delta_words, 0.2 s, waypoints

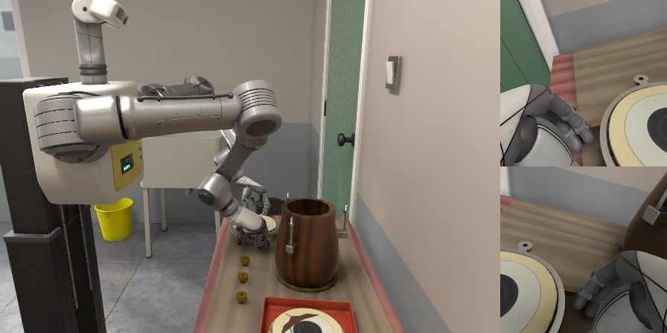R 6 560 1058, 3 94 34, 96 6 -26, 32, tips 15 26 134, 26 75 135, 7 75 135, -11 44 71. L 17 560 1270, 0 94 -34, -99 -6 -16, 32, tips 15 -27 134, 25 -75 135, 6 -75 135, -11 -44 71. Base. Camera 595, 0 28 96, 100 1 0

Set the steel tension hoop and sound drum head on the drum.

R right 1 down 3 away 7 tipaway 0 close 1t500500500i500500500m500500500r500500500 L down 3 near 6 tipaway 0 close 1t500500500i501500500m500500500r500500500 B500500500
